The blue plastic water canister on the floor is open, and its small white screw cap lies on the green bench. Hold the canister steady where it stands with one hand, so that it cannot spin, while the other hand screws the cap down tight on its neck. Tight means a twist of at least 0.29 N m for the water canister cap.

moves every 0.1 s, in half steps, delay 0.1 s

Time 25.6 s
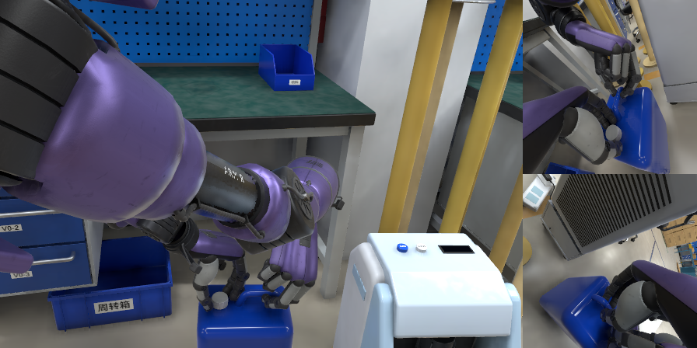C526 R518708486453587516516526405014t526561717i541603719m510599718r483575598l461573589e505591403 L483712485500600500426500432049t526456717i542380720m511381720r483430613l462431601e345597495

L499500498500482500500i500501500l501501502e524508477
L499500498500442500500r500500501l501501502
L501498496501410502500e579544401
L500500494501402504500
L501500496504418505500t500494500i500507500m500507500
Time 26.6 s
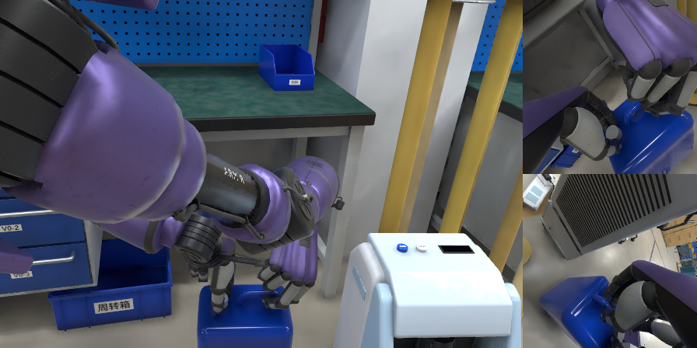C526 R518708486453587516516526405014t526561716i541602719m511599718r483575598l461573589e505591402 L483712484500600500493500400036t527450718i542387719m511387719r483430614l463431603e363606471

L500498500500514500500t503468489i497516495m499514494r500500495l501499496e498490513
L499498503500552500500t503466490i497519495m499517494r500500495l501499496
L499498503500586500500r500499495l501499496e426476595
L499496503497598499500r500499495l501499496
L496498501497588497500t502477494i498511497m500510496r500500498l500500498e431456594
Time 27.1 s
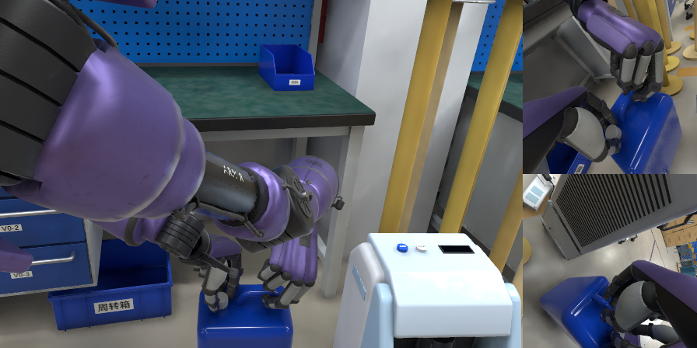C526 R518708487454587516516525405014t526561716i541602719m511599718r483575598l461573589e505591403 L483712485498600502443501418034t526449717i541389719m510389719r483429606l463429595e351600488

L496496501494550496500t501494498i500502499m500502499r500500502l500501502
L496496501494514496500t500501500i500498500m500498500
Lt500502500i500497500m500497500
Lt500503500i500497500m500497500r500500501
Lt500503500i500497500m500497500
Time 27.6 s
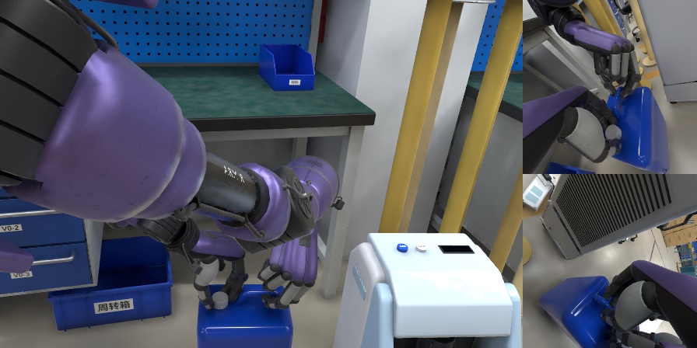C526 R518708487454587516516526405014t526561716i541602719m511599718r483575598l461573589e505590403 L482712485500600500426500432040t527452717i542385720m510385719r483430608l462430597e346596495

L499498498500500500500
Li500497500m500498500r499500503l500500503
Lt500502500m501498500r499500504l501502504
Ll501502504
L500498500500488500500r500500504l501500503
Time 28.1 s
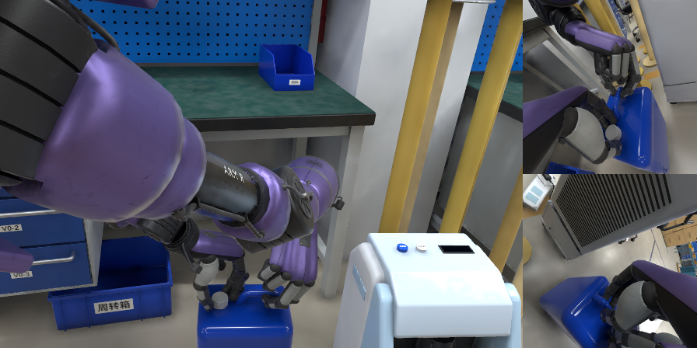C526 R518708487454587516516526405014t526561716i541602719m511599718r483575598l461573589e505590403 L482712485500600500426500432047t527454717i542381720m511381719r482430612l463432601e346596495

L500500500500450500500l500500503
L501500497500416500500e572546405
L502500493503402501500r500500501
L501500496506412504500t500496500i500506500m500505500e606522384
L498500492504450507500t500489500i500512500m500512500
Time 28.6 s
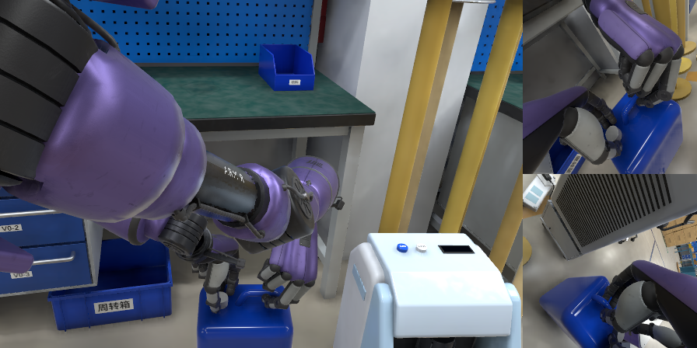C526 R518708487454587516516526405014t526561716i541602719m511599718r483575598l461573589e505590403 L483712485502600497480498402047t527455717i542381720m511381719r483430615l462432604e355604480

L498498494506484504500i500513500m500512500
Lt499501501i500501500m500501500
Lt501487496i498505497m499506496r500499497l501499498
Lt502473491i497511495m499512493r500500495l501499495
Rm500493498 L499500498501510502500t503464488i497518494m499518492r500500495l502499495
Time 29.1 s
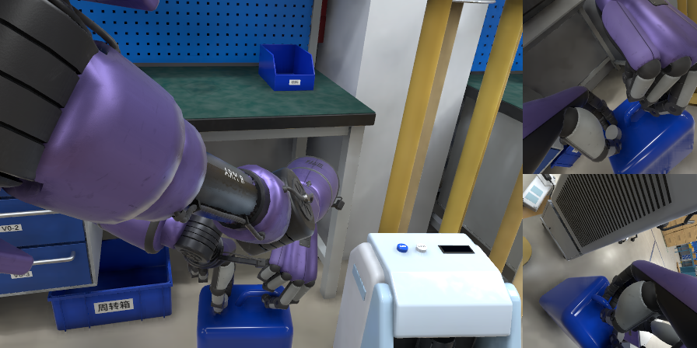C526 R518708486454587516516526405014t526561716i541602719m511599718r483575598l461573589e505591402 L483712485500600500494500400036t527450717i542388719m511387719r483429614l463431603e364605471

L500498500500544500500t503466489r500500495l501499496
L498496501500580500500t502466489r500499495l501499496e429480588
L498496501499598498500i498518495r500499495l501499496
L499496503497594497500r500499495l501499496e427454599
L497496503494558496500r500499495l500499496
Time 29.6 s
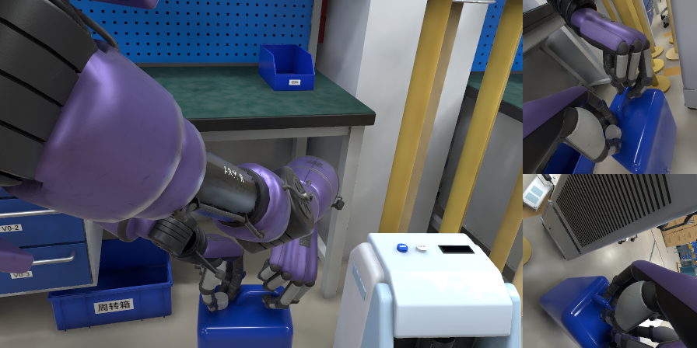C526 R518708486453587516516526405014t526561716i541602719m511599719r483575598l461573589e505590403 L483712485498600503432501426034t528449717i542389719m511388719r483429605l463429594e349598491

hold
Lt499466489r499499496l500499496
L499496498
Lt499474493i497514496m500512496r499499498l500499499
L501496497500502500500t499491498i499505499m500504499r500500501l500500501
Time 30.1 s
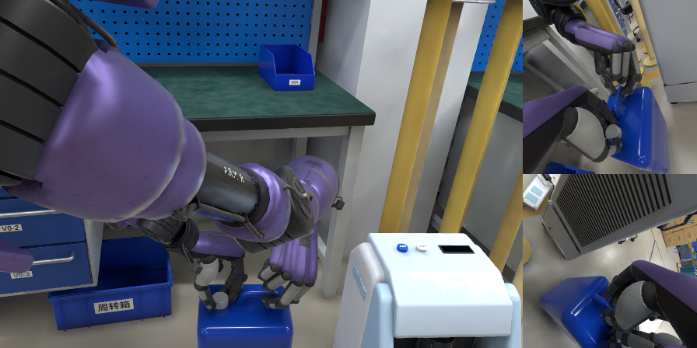C526 R518708486453587516516525405014t526561716i541602719m511599719r483575598l461573589e505590403 L482712485500600500427500432034t530449717i542389719m510389719r483428599l462428590e345597495

Lt500501500i500499500m500499500r501500502l501501502
Lt500502500i501498500m500498500
Lt500503500i500497500m500497500r500500501
Lt500503500i500496500m500496500
Lt498504500i500495500m500495500r499500505l500502506
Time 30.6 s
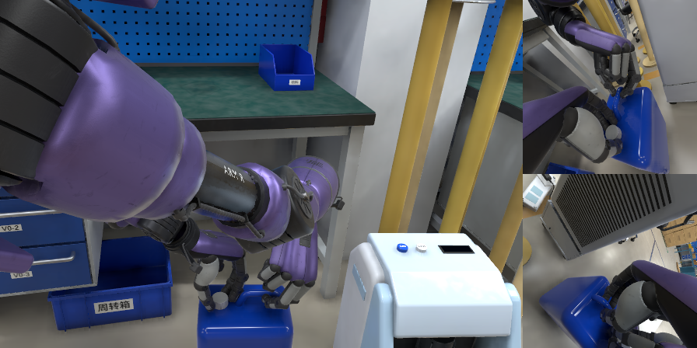C526 R518708486453587516516526405014t526561716i541602719m511599719r483575598l461573589e505590403 L483712485500600500426500433041t530452717i542386720m510386719r483428602l462429592e345597495

Li500496500r499500507
Lt497501500r500501505l500501504
Li499499500r500500503l501500503
L497498499500492500500r500500504l501500503
L499498498500458500500r500500504e535526453
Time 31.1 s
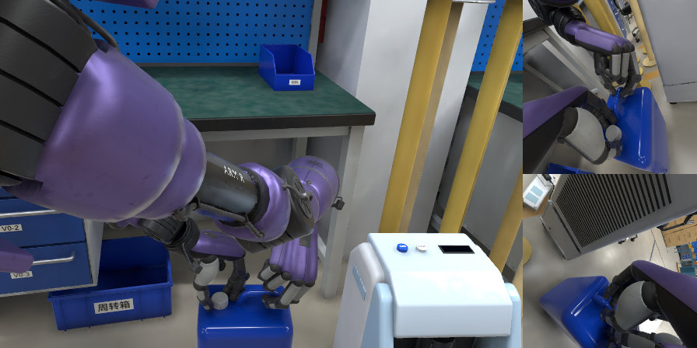C526 R518708486453587516516525405014t526561716i541602719m511599719r483575598l461573589e505590403 L483712485500600500427500432048t527455717i542381720m511381719r483429609l462431598e345597495

L501500497500420500500r500500504l500500503
L500500494501404502500r500500504l500500503e594542386
L498502494504406505500t500498500i500504500m501503500r500501503l501501504
L501500496506440504500t500489500i500512500m501512500
L499500492i500513500m500512500
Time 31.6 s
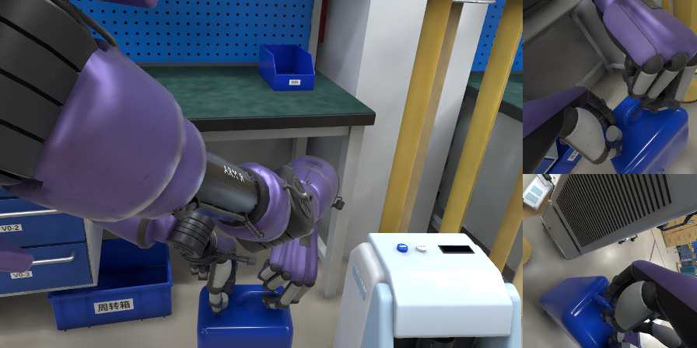C526 R518708486453587516516526405014t526561716i541602719m511599719r483575598l461573589e505590403 L483712485502600497493497400040t527452717i541386720m511385720r483430615l463432604e362606472

Lt499489501i500513500m500500499
L497500497503502503500t500490497i499505498m499505497r500499498l500500498
Lt502476492i498511495m499512494r500500495l501500495
L497502499503506501500t503464486i496518492m499519493r500500495
L498500501502538499500t503465488r499500495l501499496e473492540
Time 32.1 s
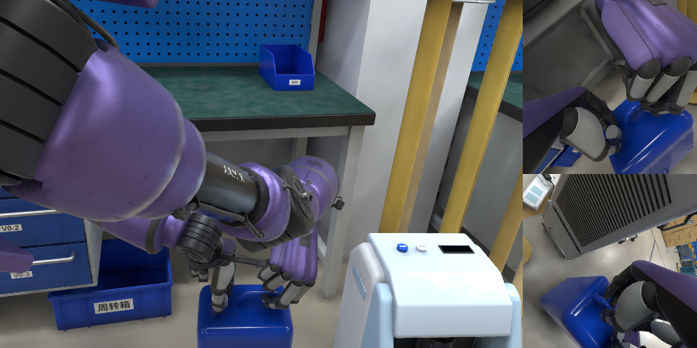C526 R518708486453587516516525405014t526561716i541602719m511599719r483575598l461573589e505590403 L483712485500600500492500400034t527449717i542389720m511388718r483430611l463432600e363605471

L498498501500574500500t502464489i497520494r499500495l501499496
L498498501497594499500r500499495l501499496e419468606
L500498500495598497500t497465489r500499495l501499496
L499498498495570497500t494465488r500499495l500499496
L499498496494530496500
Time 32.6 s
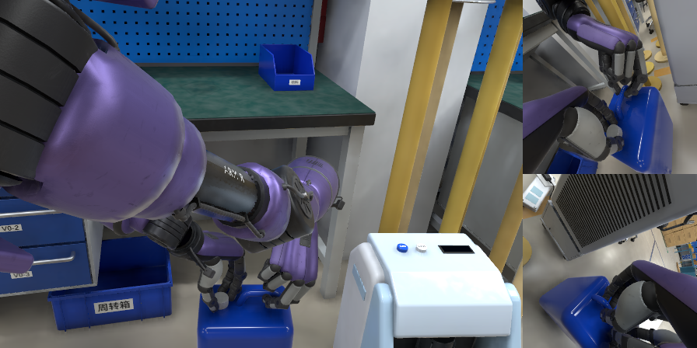C526 R518708486454587515516525405014t526561716i541603719m511599719r483575598l461573589e505590403 L482712486498600502429500430031t539448717i542388720m509393718r483429604l463430594e347597493

Rt501531489i496478491 Lt485465488i497522493m501512495r499499496l500499496
hold
Lt483466488r499498497l500498497
hold
Lt481466488r500497499
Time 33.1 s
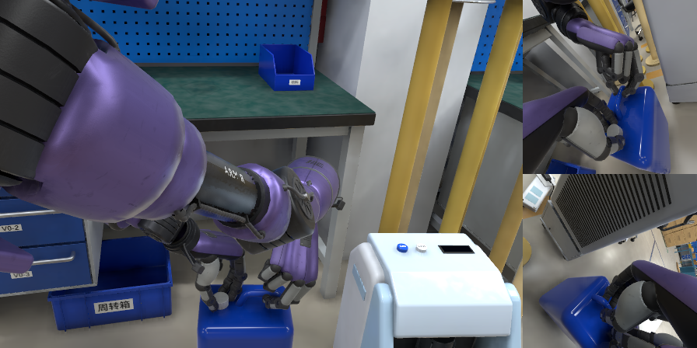C526 R518708486454587516516525405014t526561716i541602719m511599719r483575598l461573589e506590403 L482712485500600500428500430031t539448717i542388720m510392718r482428599l462428590e345598494

hold
Rt501526491i497481493m500494498 Lt485470490i497518494m501510496r500498499
Rt500511497i499492497m500498499 Lt492488497i499508498m501504498r500500499
Rt500499500i500501500m500501500l500500501 Lt500501500i500499500m500499500r500502500l500500501
R492500494t500498500i500502500m500502500l500500501 Lt500502500i500498500m500498500
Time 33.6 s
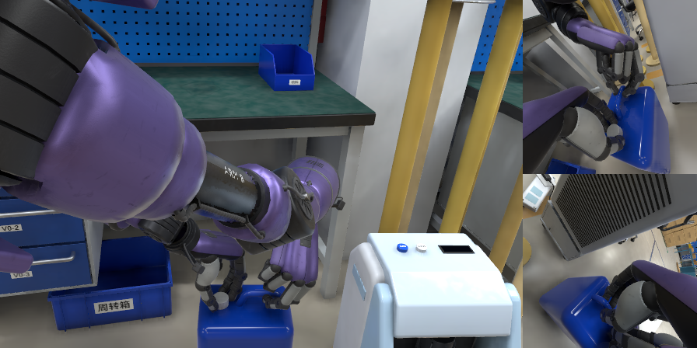C526 R518708486454587516516526405016t526560717i541604719m511600719r483575598l461573589e506591402 L482712485500600500428500430033t540449717i542387720m510391718r483427598l461427589e345598494

Rt500497500i500503500m500503500l501500500 Lt499503500i500497500m500497500
Rt500497500i500503500m500504500l501500500 Lt500504500i500496500m500497500l501500500
Rt500491500i500509500m500512500r500496504l501497504 Lt495508500i500493500m501491500r500500505l501503504
Ri500507500r500495507l500498506 Lt491505500m501490500r500501506l501502506
Rt500495501r500497511l501497510 Lt490503500i499497499l501502505
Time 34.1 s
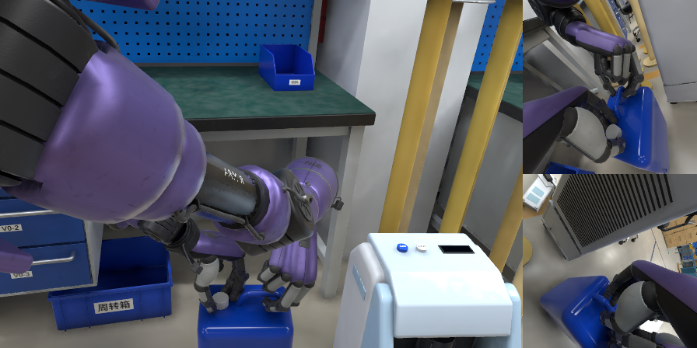C526 R518708486454587516517526405031t526553717i541611719m511610719r483573600l461571591e505591402 L483712485500600500427500432048t537456717i542380720m510383719r483428602l461429592e345598494

Rm500502501r500499507l502498508 Lt493501500m501498500r500501510l502504506
Rt500497501i501504501m500504501l501500505 Lt496503501i500498500m501498501l502503506
R498490492t500489500i501512500m500511500r500500504l501500503 L499492498t498511500i500489500m500490500r500501507e511494501
R500482494l501500503 L499484498t499513500i500487500m500487500r499500504l501500503
R506472494m500507500r500500504 L501470497i500490500m500490500l500499502
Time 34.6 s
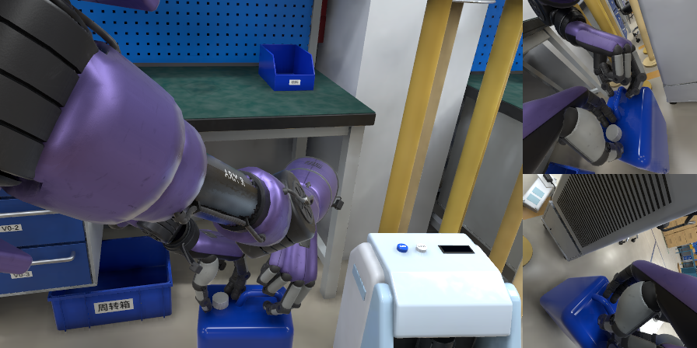C526 R518707486454588516517526405056t526541718i542623719m511623719r483571612l462569602e506592401 L483711485500600500427500432071t527466718i541369719m511369719r483430614l463433602e345597495

R514460498503498501500r500500504l501499502 L500458494l500499502
R522448503504494501500 L503444482t500502500r500500501l500499502e511482509
R528436514504490501500 L503434472501498502500e518480509
R529434526506486500500e509436548 L506432460e524482503
R530438534508484498500 L507436451499498504500e528486497
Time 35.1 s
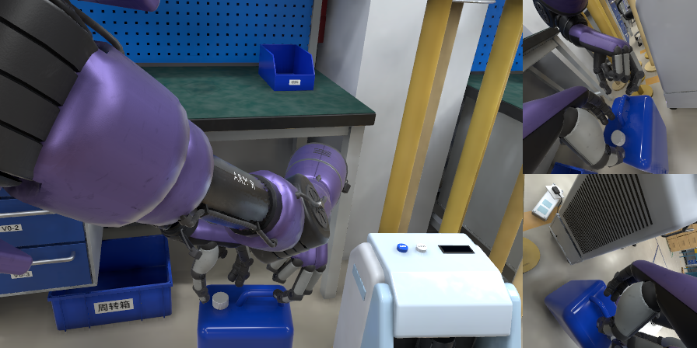C526 R524695489454587516522529407060t526539717i542625719m511625719r483570616l463568604e511591398 L483697481502600501427502431080t527471718i542365720m511365719r482430616l462432604e344593498

R532442542510482497500 L509440444499498504500e535488491
R531444545511480496500 L508444441499496504500e537492486
R527450544511480496500 L509452443e537494484
R523458539511484494500 L508460447499498504500e534494483
R516470529509488495500 L506470460
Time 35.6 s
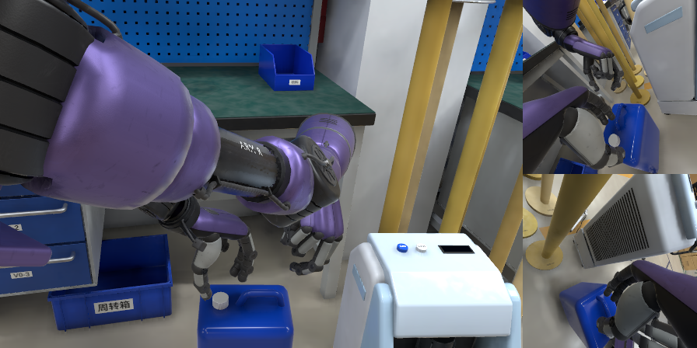C526 R534681502452587514540536416060t526539717i542625719m511625719r483571616l463568604e514576408 L486682465502600500430501429080t527471718i542365720m511365719r482430616l462432604e352591496

R507480515507494496500 L505480475
R499490504505498496500 L502492487499500503500
R497496499
hold
hold
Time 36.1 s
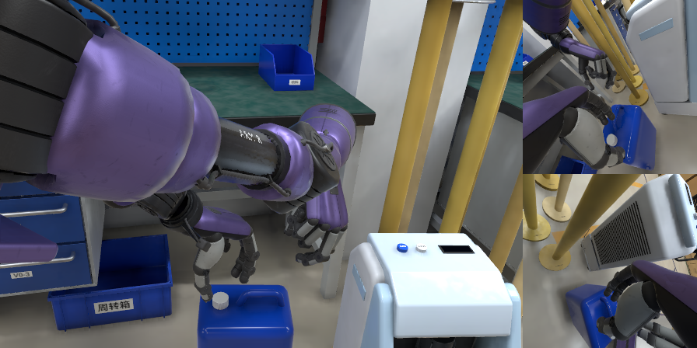C526 R535678505453587515544538418060t526539717i542625719m511625719r483571616l463568604e514574409 L486679462500600500430500428080t527471718i542365720m511365719r482430616l462432604e354591495

hold
hold
hold
hold
hold
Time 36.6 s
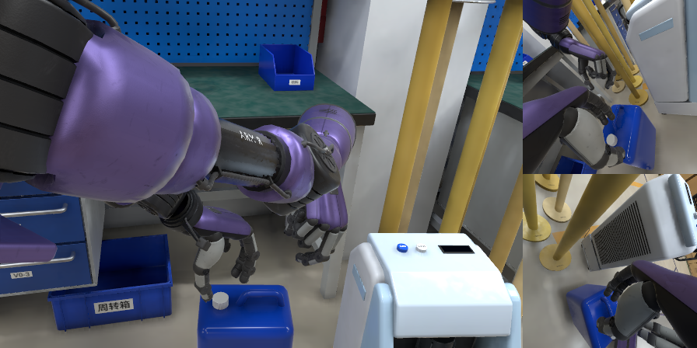C526 R535678505454587516544538418060t526539717i542625719m511625719r483571616l463568604e514575409 L486679462500600500430500428080t527471718i542365720m511365719r482430616l462432604e354591495

hold
hold
hold
hold
hold
